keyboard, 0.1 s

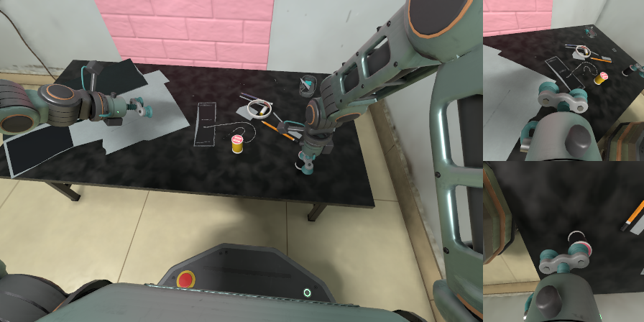R 188 558 360, 0 100 -6, 1 6 100, 0. L -264 441 466, 61 56 56, 68 -2 -73, 40. Camera 611, 0 84 55, 100 0 0

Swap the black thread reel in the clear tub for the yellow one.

R> i1
